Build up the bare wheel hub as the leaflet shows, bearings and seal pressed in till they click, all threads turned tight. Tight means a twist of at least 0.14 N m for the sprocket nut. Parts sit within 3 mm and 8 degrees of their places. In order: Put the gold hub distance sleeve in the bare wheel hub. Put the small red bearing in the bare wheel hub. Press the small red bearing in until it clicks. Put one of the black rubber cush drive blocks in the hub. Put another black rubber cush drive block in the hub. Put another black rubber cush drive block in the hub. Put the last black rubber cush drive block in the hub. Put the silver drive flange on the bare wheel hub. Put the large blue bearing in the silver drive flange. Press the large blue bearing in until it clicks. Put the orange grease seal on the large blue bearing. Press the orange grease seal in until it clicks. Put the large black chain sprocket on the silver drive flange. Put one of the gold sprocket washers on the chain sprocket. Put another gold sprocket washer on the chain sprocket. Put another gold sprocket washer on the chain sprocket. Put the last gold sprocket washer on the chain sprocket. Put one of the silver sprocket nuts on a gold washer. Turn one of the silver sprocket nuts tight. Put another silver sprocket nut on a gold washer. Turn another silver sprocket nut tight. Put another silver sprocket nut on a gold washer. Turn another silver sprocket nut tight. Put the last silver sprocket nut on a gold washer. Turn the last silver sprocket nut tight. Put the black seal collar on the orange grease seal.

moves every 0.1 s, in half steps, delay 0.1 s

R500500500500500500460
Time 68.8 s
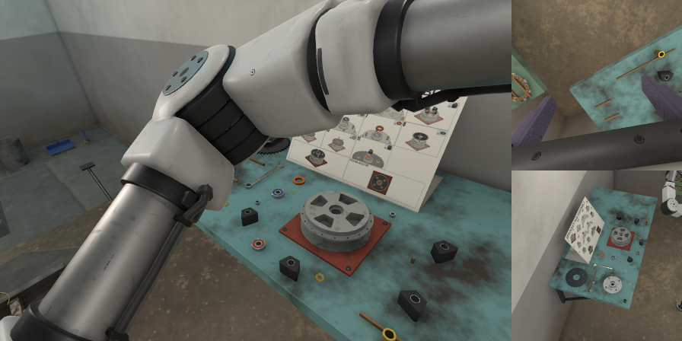C533 R554550253501600499453501588110e489519310

R496510512500498500460
R492528532500496500460
R485550558500494500460
R477566576500492500460
R473576588500490500460
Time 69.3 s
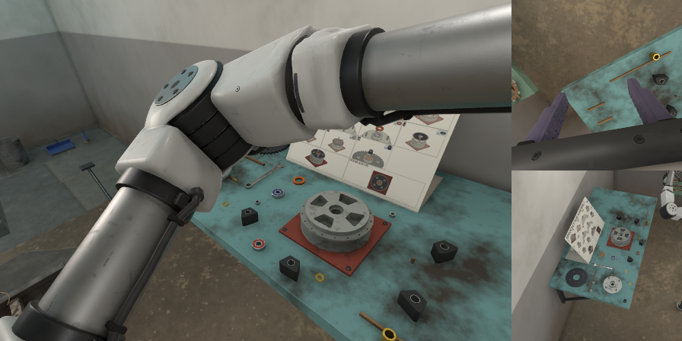C533 R552559263501600499450501587061e482525315

R474578591500488500500e428542536
R474578591500486500500e421516525
R474578591502484501500e423512520
R475578589502486501500
R476580587500486500500
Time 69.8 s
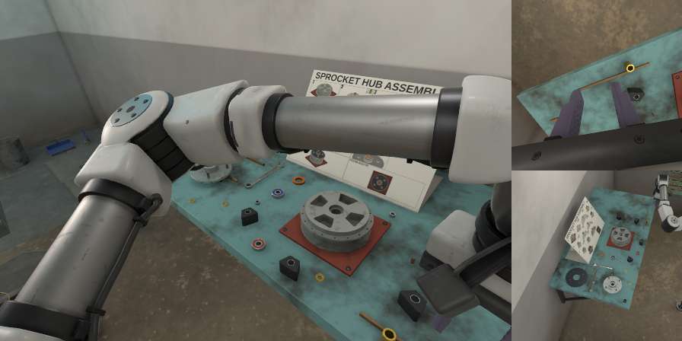C533 R545579286500600500440500580036e464533323

R475584584501486498500
R478586579501488498500
R482582563502492501500
R489570542502494501500
R494548520
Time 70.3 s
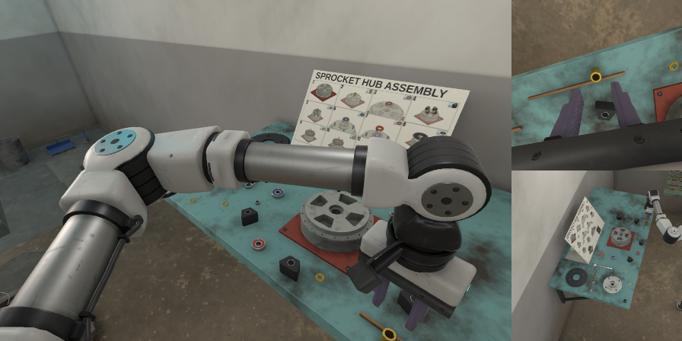C533 R541599304500600500433500574036e453545326

R497522505501498498500
hold
R500498500
hold
hold
R501502498
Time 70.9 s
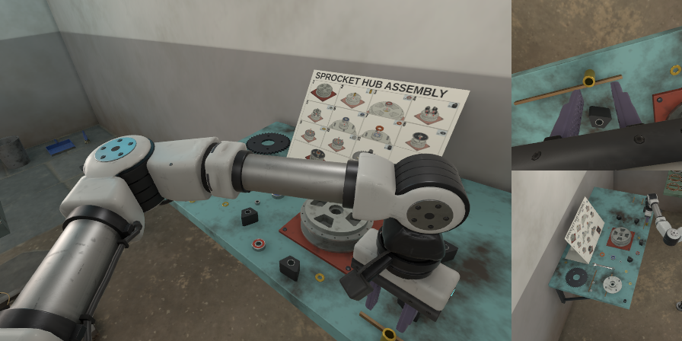C533 R540602305501600501432500573036e452546326

R505516496
R509532491
R512546491
R512548491
R506538494
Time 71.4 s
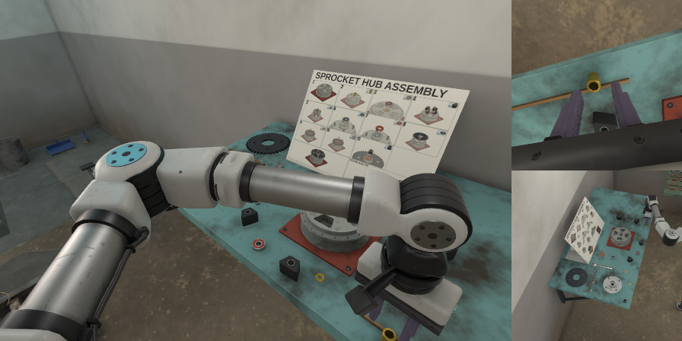C533 R542610303501600501432500573036e455550326

R502524496500500500500
R500512500
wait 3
R500500500500500500463
hold
hold
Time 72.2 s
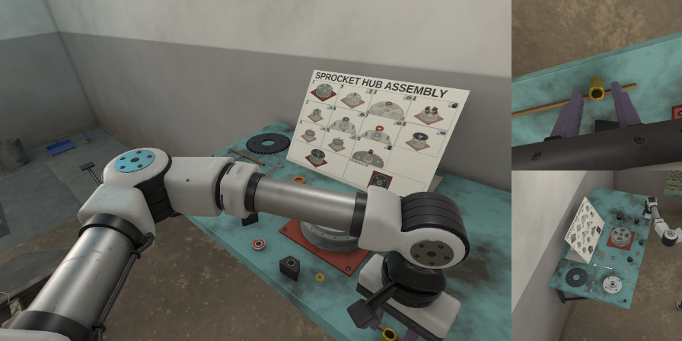C533 R543613303501600501432500573036e455551326

hold
hold
hold
R499490502
R500470504500498500500
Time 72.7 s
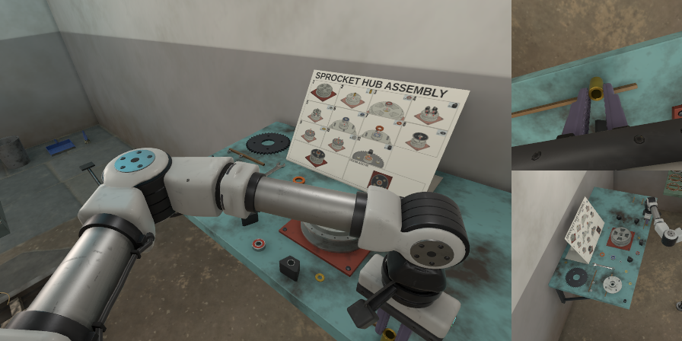C533 R543613303501600501432500573018e455551326

R498450521500494500500
R496440550500488500500
R494442579500482500500
R493450594500478500500
R492460600500476500500
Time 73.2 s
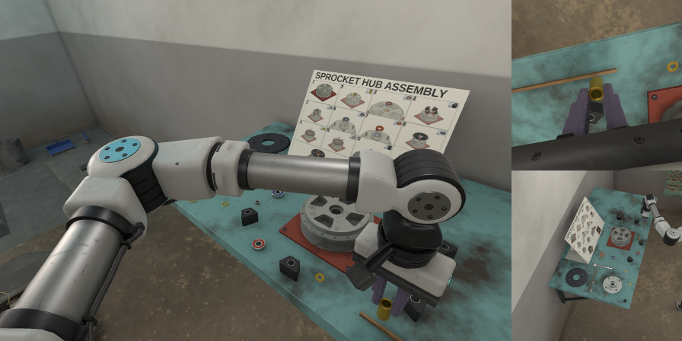C533 R542601314501600500425500567018e451545326

R490466603500474500500
R491470606502474501500
R491470606502474501500
R491474606502474501500
R491476606501474498500
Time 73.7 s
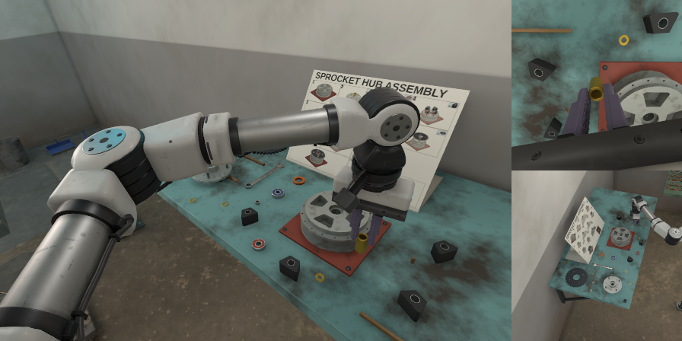C533 R539592340500600500412500548018e451542325

R492484607503476499500
R491494606502478501500
R494512588502484501500
R495530556502488501500
R499534527
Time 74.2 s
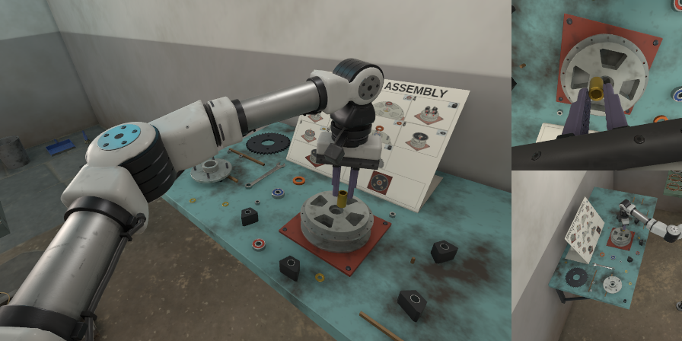C533 R537591365500600500405500531018e457543325

R500520509
R501506503501500498500
hold
hold
R498508499
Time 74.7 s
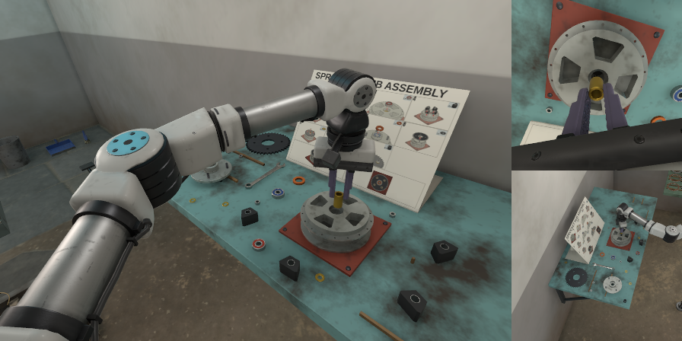C533 R537595367501600501404500530018e457544326

R496518503497500501500
R496522503
R499522502499498502500
R500516500502488501500
R500512500500476500500
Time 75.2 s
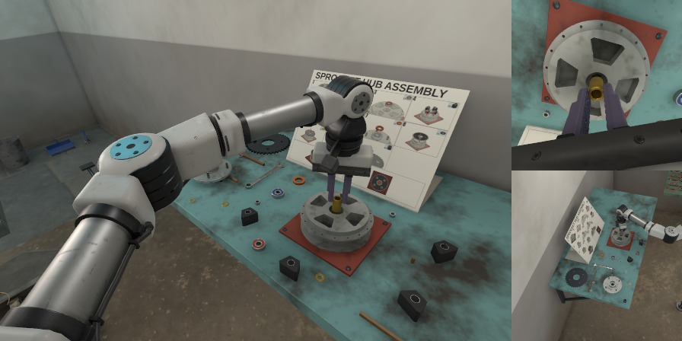C533 R537599368500600500404500528018e457546326

R500508500500470500500
R500508500500470500500
R500512500501482498500
R500518500
R500520500
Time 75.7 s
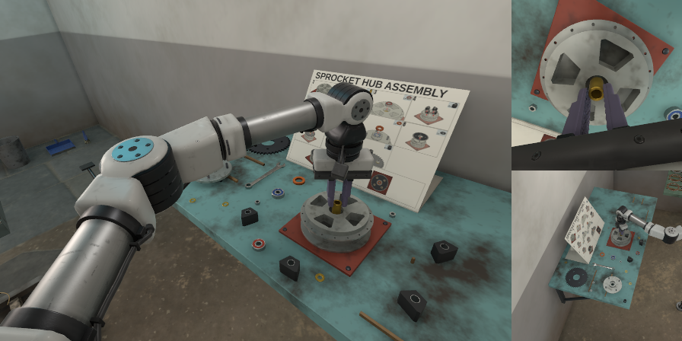C533 R537602368501600500400501508018e456547326

R500520500
hold
hold
R500504500
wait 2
R500504500499498502510
hold
